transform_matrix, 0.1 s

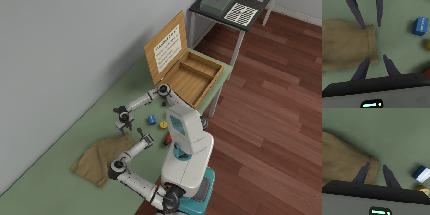R 540 -184 57, 0 0 -100, -46 -89 0, 52. L 409 -118 55, 38 -19 -90, -46 -89 0, 54. Base. Camera -30 551 1621, 22 -54 -81, -92 -38 0
right matrix: 0.890 -0.456 0.003 0.540 -0.456 -0.890 -0.002 -0.184 0.003 0.001 -1.000 0.057; gripper: 0.052
left matrix: 0.804 -0.456 0.381 0.409 -0.413 -0.890 -0.194 -0.118 0.428 -0.002 -0.904 0.055; gripper: 0.054
base: 0.000 0.000 0.000

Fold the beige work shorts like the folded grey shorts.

right matrix: 0.886 -0.463 0.003 0.540 -0.463 -0.886 0.015 -0.184 -0.004 -0.015 -1.000 0.050
left matrix: 0.800 -0.456 0.389 0.410 -0.417 -0.890 -0.186 -0.118 0.431 -0.014 -0.902 0.049
